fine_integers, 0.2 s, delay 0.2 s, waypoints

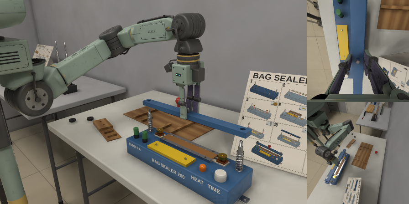R 557 -360 185, 0 0 -100, 100 0 0, 30. Base. Camera 17 -796 462, 64 69 -33, 73 -69 -4
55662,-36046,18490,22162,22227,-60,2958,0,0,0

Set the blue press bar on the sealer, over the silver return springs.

55636,-35933,17622,22162,22222,-56,2190,43,-2,0
